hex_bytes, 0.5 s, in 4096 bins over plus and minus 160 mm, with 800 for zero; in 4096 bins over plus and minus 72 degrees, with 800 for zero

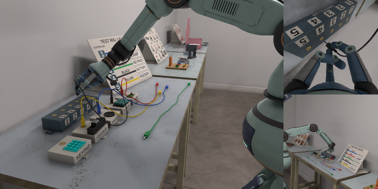R -253 285 874, -68 57 -47, -48 -82 -31, 18, tips 0 28 101, 12 2 146, -10 1 145. Base. Camera 378, 0 33 94, 100 0 0

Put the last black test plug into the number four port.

8027438807F47FB7FAFAE800800800800800800800800800800800800
